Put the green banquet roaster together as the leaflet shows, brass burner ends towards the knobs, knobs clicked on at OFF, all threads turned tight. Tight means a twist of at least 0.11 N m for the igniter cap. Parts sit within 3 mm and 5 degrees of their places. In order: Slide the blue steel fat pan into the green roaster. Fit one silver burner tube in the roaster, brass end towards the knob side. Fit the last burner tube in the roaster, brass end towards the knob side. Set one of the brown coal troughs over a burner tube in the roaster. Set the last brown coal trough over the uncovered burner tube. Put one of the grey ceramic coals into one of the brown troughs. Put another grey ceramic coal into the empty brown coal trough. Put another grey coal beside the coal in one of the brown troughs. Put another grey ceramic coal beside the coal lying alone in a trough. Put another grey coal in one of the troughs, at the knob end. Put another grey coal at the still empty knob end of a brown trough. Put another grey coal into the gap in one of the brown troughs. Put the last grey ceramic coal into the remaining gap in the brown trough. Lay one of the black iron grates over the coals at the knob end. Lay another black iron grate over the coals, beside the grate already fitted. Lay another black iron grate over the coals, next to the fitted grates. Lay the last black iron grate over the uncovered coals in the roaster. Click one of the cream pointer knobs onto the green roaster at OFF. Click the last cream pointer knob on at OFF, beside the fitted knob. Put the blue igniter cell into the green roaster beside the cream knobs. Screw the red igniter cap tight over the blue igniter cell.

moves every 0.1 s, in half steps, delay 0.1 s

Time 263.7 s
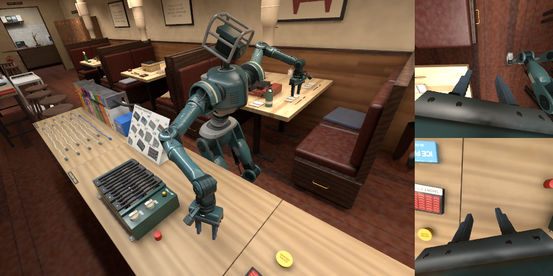C532 R477672364493599487407499537050e446610438 L649648612500600501414501449052e591571654

R392528539509428499500
R391528540510428501500
R391528540508428502500
R392528539508430502500
R398526537507432503500
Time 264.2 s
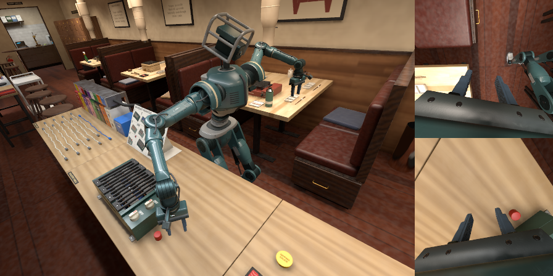C532 R448679375501600494404499471050e432598446 L649648612500600501414501449052e591571654

R413520531507442503500
R435516524505456504500
R460510515504472502500
R478506509501486502500
R490504504501492502500
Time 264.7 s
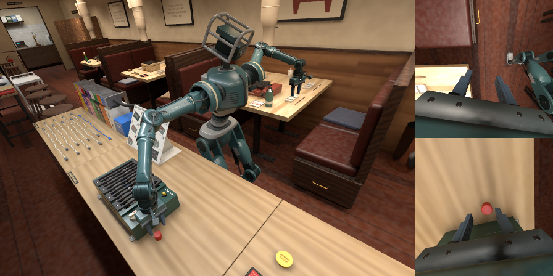C532 R427684382500600500427500432050e430594449 L649648612500600501414501449052e591571654

R496502500
hold
R500500500
hold
hold
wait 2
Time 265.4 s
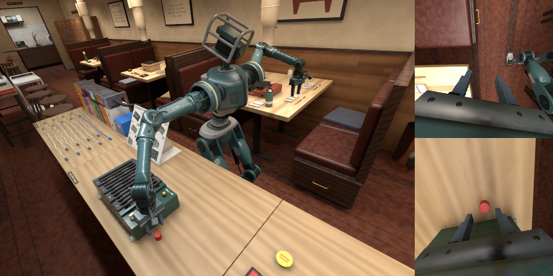C532 R426684382499600500430499429050e430594449 L649648612500600501414501449052e591571654

R498500501
hold
R498500501
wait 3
R500518500
R498536501
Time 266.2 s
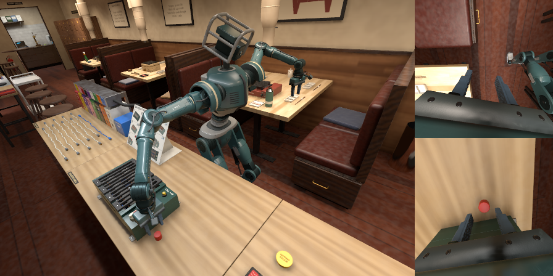C532 R426684383499600500429499429050e430594449 L649648612500600501414501449052e591571654

R498552501
R499556498
R499544498
R500526500
R500512500
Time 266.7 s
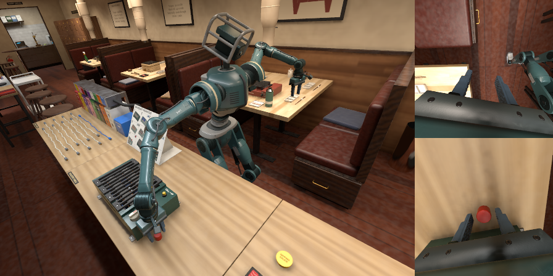C532 R425697383499600500430500429050e433603446 L649648612500600501414501449052e591571654

R500506500
hold
hold
R500500500500500500473
hold
hold
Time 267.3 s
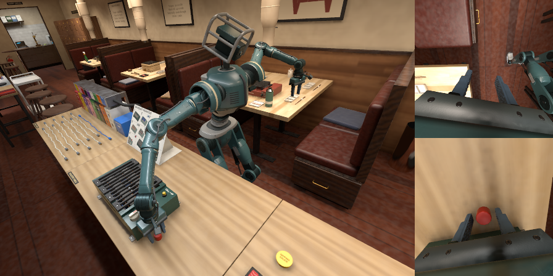C532 R425698383499600500430499429049e433604446 L649648612500600501414501449052e591571654

hold
hold
hold
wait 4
R500482500
R499460503500496500500
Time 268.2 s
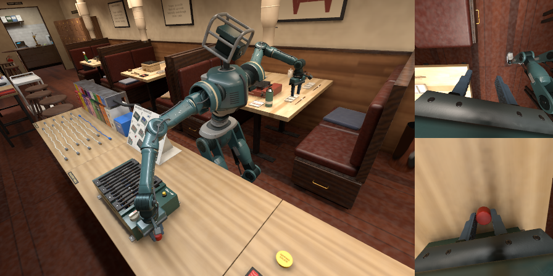C532 R425698383499600500430499429031e433604446 L649648612500600501414501449052e591571654

R501428509500484500500
R504402518499470498500
R505390530499454498500e467412542
R505396539502440499500
R505424546502428499500
